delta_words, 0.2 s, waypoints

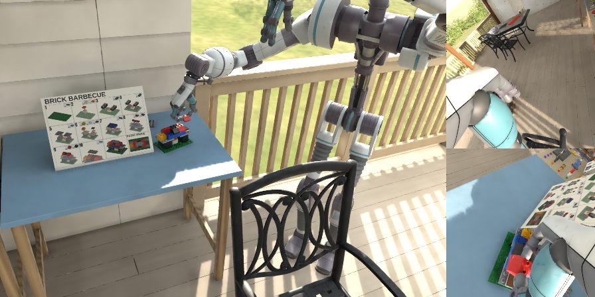R -115 892 1571, 17 97 15, -81 22 -53, 15, tips 24 33 133, 26 82 135, 9 55 81. L 178 326 1098, 0 100 0, 54 0 84, 119, tips 21 14 152, 30 -130 154, 6 -130 154. Base. Camera 1803, 4 56 83, 100 -7 0

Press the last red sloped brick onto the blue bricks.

R left 68 down 19 near 48 tipnear 2 ccw 6 close 3t500501499i500498498m500500500 L right 1 up 1 away 1 tipaway 0i500500500m500500500 B500500500
